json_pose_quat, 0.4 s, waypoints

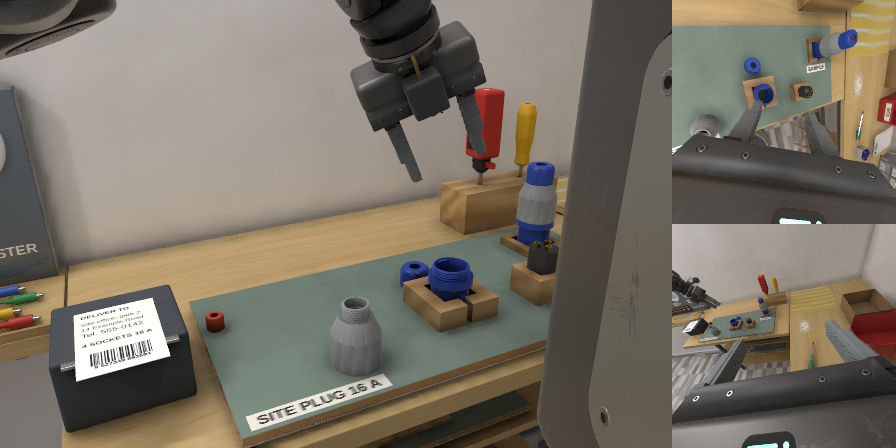R 320 -503 382, 82 47 -34, 49 -87 -1, 110. L 570 111 208, 32 -37 -87, -2 -92 39, 59. Camera 21 225 355, 93 0 -37, -1 -100 -3
{"right": {"position": [0.320, -0.503, 0.382], "rotation": [0.151, -0.792, -0.205, -0.555], "gripper": 0.110}, "left": {"position": [0.570, 0.111, 0.208], "rotation": [0.197, 0.967, 0.024, 0.162], "gripper": 0.059}}

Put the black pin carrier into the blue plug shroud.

{"left": {"position": [0.601, 0.028, 0.168], "rotation": [0.095, 0.969, 0.223, 0.052]}}
